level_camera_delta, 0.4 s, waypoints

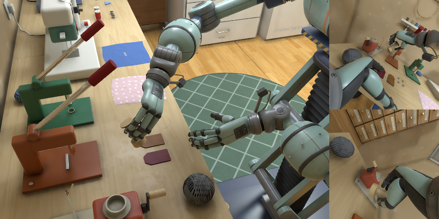R -76 566 548, -60 72 -34, 21 -27 -94, 31, tips 15 23 124, 20 69 126, 4 68 125, -13 68 122. L 117 647 647, -70 43 58, 63 0 77, 96, tips 15 13 123, 21 -102 125, 4 -106 125, -12 -107 121. Camera 733, 0 67 75, 100 0 0

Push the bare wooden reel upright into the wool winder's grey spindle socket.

R496477397513470548485t500521494i500487497m500495499r500497500 L500500500t500500500i501496499m500500500r499500500
